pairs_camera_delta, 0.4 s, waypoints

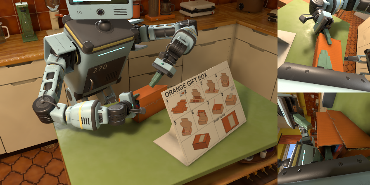R -7 23 1251, 40 -34 85, 22 94 26, 8. L 64 -38 1247, -58 82 3, -59 -45 67, 0. Base. Camera 762, -2 -86 -51

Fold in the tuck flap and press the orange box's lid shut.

R: position x=+0 y=+1 z=+0 rotation rx=+0.1 ry=+0.1 rz=-0.1 grip=-3 | L: position x=-33 y=-2 z=+56 rotation rx=+0.3 ry=-1.4 rz=-1.0 grip=+1 | base forward=+0 left=+0 turn_left=+0.0
